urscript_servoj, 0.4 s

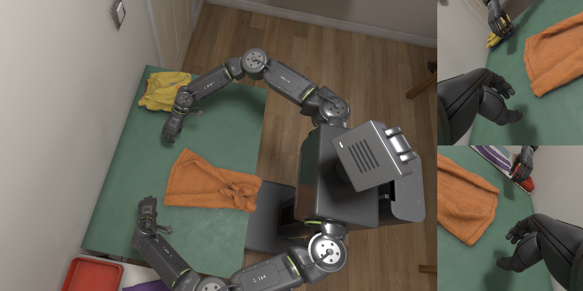R joints 86 36 -114 70 -44 38 116, 597 -152 87, 1 4 -100, 34 94 4, 35, tips 13 16 105, 17 63 105, 3 63 105, -11 63 102, -23 65 91. L joints 83 38 -108 68 -49 42 117, 599 163 88, 1 -4 -100, -33 94 -4, 29, tips 13 -19 104, 17 -61 105, 4 -61 105, -10 -61 102, -23 -63 92. Torso joints 734. Base. Camera 398 262 1155, 1 -36 -93, -98 -20 7
servoj([1.5042, 0.6358, -1.9933, 1.2132, -0.7650, 0.6634, 2.0218]) # right
rq_move(145) # right
set_thumb([0.013, 0.016, 0.105]) # right
set_index([0.017, 0.063, 0.105]) # right
set_middle([0.003, 0.063, 0.105]) # right
set_ring([-0.011, 0.063, 0.102]) # right
set_little([-0.023, 0.065, 0.091]) # right
servoj([1.4474, 0.6605, -1.8825, 1.1888, -0.8580, 0.7268, 2.0364]) # left
rq_move(162) # left
set_thumb([0.013, -0.019, 0.104]) # left
set_index([0.017, -0.061, 0.105]) # left
set_middle([0.004, -0.061, 0.105]) # left
set_ring([-0.010, -0.061, 0.102]) # left
set_little([-0.023, -0.063, 0.092]) # left
set_torso([0.734])
set_base([0.000, 0.000, 0.0000])

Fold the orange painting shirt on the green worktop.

servoj([1.5066, 0.6121, -2.1308, 1.3940, -0.8630, 0.4477, 2.1769]) # right
set_thumb([0.013, 0.015, 0.104]) # right
set_index([0.018, 0.063, 0.106]) # right
set_little([-0.024, 0.064, 0.092]) # right
servoj([1.4149, 0.5822, -1.9651, 1.2887, -0.9398, 0.5874, 2.1336]) # left
rq_move(170) # left
set_index([0.017, -0.060, 0.105]) # left
set_middle([0.004, -0.059, 0.105]) # left
set_ring([-0.010, -0.060, 0.102]) # left
set_little([-0.023, -0.062, 0.092]) # left
